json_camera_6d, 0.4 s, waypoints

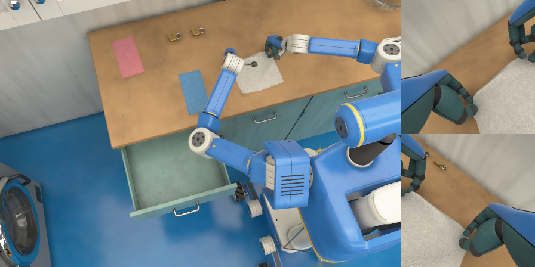R 302 -355 1661, -16 41 90, -38 -86 33, 0, tips 16 39 123, 16 58 124, 6 45 63. L 145 -303 1643, 18 31 93, 25 90 -35, 0, tips 16 -38 122, 16 -57 123, 7 -45 63. Base. Camera 2302, 0 -34 -94
{"right": {"position": [0.302, -0.355, 1.661], "rotation": [-0.911, 0.292, -0.291, -0.382, -0.864, 0.327], "gripper": 0.000, "thumb": [0.016, 0.039, 0.123], "index": [0.016, 0.058, 0.124], "middle": [0.006, 0.045, 0.063]}, "left": {"position": [0.145, -0.303, 1.643], "rotation": [0.952, -0.293, -0.085, 0.247, 0.905, -0.347], "gripper": 0.000, "thumb": [0.016, -0.038, 0.122], "index": [0.016, -0.057, 0.123], "middle": [0.007, -0.045, 0.063]}, "base": [0.000, 0.000, 0.000]}

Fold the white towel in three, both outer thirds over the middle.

{"right": {"position": [0.304, -0.354, 1.659], "rotation": [-0.912, 0.291, -0.290, -0.381, -0.863, 0.331], "gripper": 0.000, "thumb": [0.016, 0.041, 0.122], "index": [0.016, 0.054, 0.123], "middle": [0.006, 0.045, 0.063]}, "left": {"position": [0.145, -0.301, 1.641], "rotation": [0.952, -0.293, -0.084, 0.248, 0.904, -0.348], "gripper": 0.000, "thumb": [0.016, -0.038, 0.122], "index": [0.016, -0.055, 0.123], "middle": [0.007, -0.045, 0.062]}, "base": [0.000, 0.000, 0.000]}
